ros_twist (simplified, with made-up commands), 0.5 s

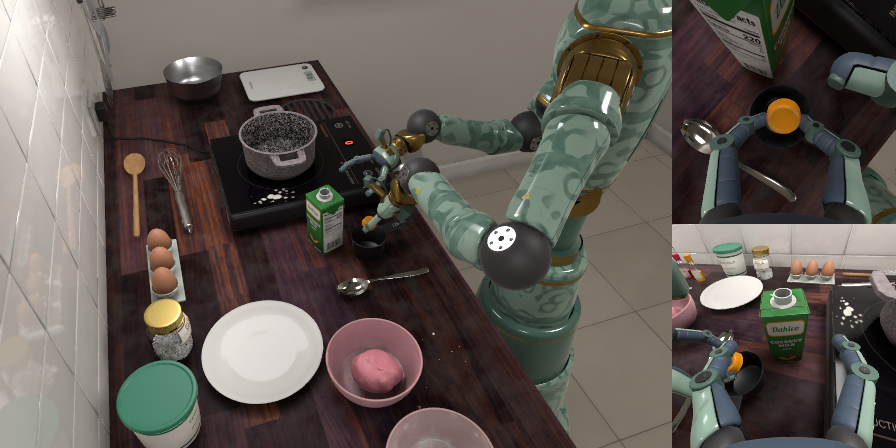R 377 192 131, 46 81 -37, 87 -50 0, 76, tips 0 -44 96, 0 44 97. L 322 239 79, 49 -8 -87, -15 -99 0, 20, tips 0 15 96, 0 -16 96. Camera 44 940 773, 33 -65 -68, -89 -45 0

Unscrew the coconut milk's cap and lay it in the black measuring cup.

right_twist: {linear: {x: -0.041, y: -0.073, z: 0.095}, angular: {x: -0.34, y: 0.20, z: -0.01}}
right_gripper: {position: 0.076}
right_thumb: {thumb_x: 0.000, thumb_y: 0.000, thumb_z: 0.000}
right_index: {index_x: 0.000, index_y: 0.000, index_z: 0.000}
left_twist: {linear: {x: 0.000, y: 0.000, z: 0.000}, angular: {x: 0.00, y: 0.00, z: 0.00}}
left_gripper: {position: 0.005}
left_thumb: {thumb_x: 0.000, thumb_y: 0.000, thumb_z: 0.000}
left_index: {index_x: 0.000, index_y: 0.000, index_z: 0.000}
